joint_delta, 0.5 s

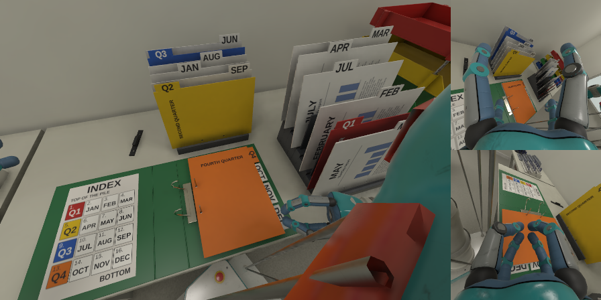R joints -25 54 -60 101 36 33 86, 138 -215 861, 67 67 -31, 59 -74 -31, 13, tips 0 -13 123, 13 0 123, 0 13 123, -13 0 123. L joints 23 43 -41 101 -63 30 -72, 450 90 1075, 31 -93 -18, 6 -17 98, 126, tips 0 73 123, 73 0 123, 0 -73 123, -73 0 123. Torso joints 627. Base. Head -40 52. Camera 133 -48 1214, 47 -40 -79, -64 -77 0

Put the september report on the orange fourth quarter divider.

R492588682753553152388501t500500500i500500500m500500500r500500500 L501500500500500500501500
